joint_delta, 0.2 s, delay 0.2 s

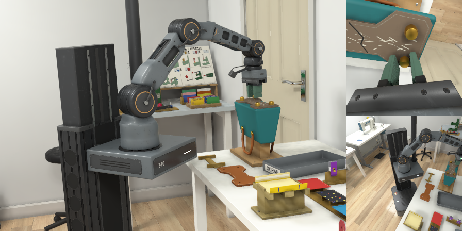R joints -65 37 74 -1 69 -1, 290 494 243, 1 0 -100, -91 41 -1, 25. Torso joints 502. Base. Camera 1114 -1376 543, -54 82 -18, 84 54 -6

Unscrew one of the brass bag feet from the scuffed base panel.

R501498503501498372475 B500500500
